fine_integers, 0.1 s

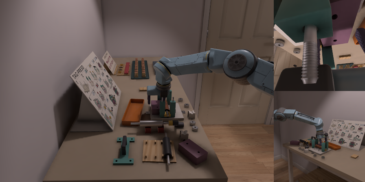R 809 -8 62, 19 -13 -97, 58 81 0, 61. Base. Camera 127 605 529, 76 -51 -41, -57 -82 -3
80946,-798,6210,8911,27796,-984,6103,0,0,0

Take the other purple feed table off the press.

80986,-743,6002,8920,27809,-974,2475,1,-3,-2
